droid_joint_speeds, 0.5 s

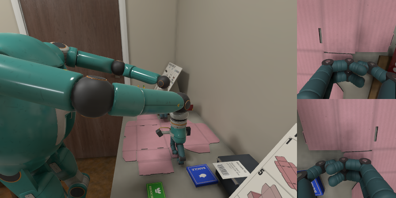R joints 80 34 -80 55 87 -73 -52, 578 -157 -1, 0 1 -100, 0 100 1, 0, tips 0 -31 129, 12 -22 97, -12 -22 97. L joints 76 32 -69 54 78 -79 -53, 578 160 -2, 0 0 -100, 0 100 0, 0, tips 0 30 128, 12 21 97, -12 21 97. Torso joints 482. Base. Camera 430 -646 425, 8 94 -33, 100 -9 -2

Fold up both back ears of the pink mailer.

[0.00, 0.00, 0.00, 0.00, 0.00, 0.00, 0.00, 1.00, 0.000, 0.000, 0.000, 0.000, 0.000, 0.000, 0.000, 0.000, 0.000, 0.02, -0.06, 0.00, -0.03, -0.01, -0.01, 0.03, 1.00, 0.000, 0.000, 0.000, 0.000, 0.000, 0.000, 0.000, 0.000, 0.000, 0.000, 0.000, 0.000, 0.000]
